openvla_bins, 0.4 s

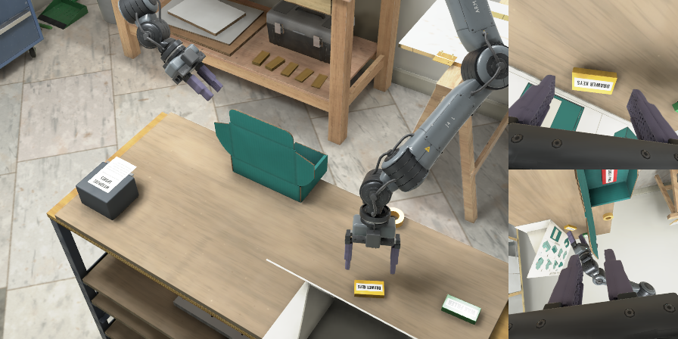R -107 -203 1701, 72 69 7, 56 -63 53, 30. L 274 225 1565, 0 88 47, 98 8 -16, 94. Base. Camera 1380, -6 -69 -72

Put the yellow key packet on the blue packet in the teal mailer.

128 128 128 128 128 128 81 128 142 117 123 123 123 254 128 128 128
